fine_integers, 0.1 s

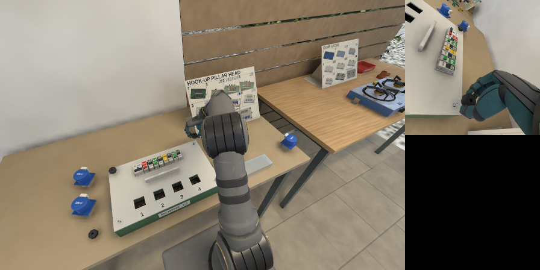R 525 -76 121, 0 -1 -100, 55 84 -1, 20, tips 13 21 104, 18 55 105, 3 54 105. Base. Camera 14 124 663, 64 -30 -70, -43 -90 0
52477,-7592,12078,8968,30054,-170,2048,1274,2142,10408,1820,5457,10480,334,5443,10529,0,0,0

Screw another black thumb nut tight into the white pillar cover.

52637,-6986,12136,8802,30098,-124,516,1285,3217,10125,1777,4888,10311,358,4965,10349,-20,-12,2
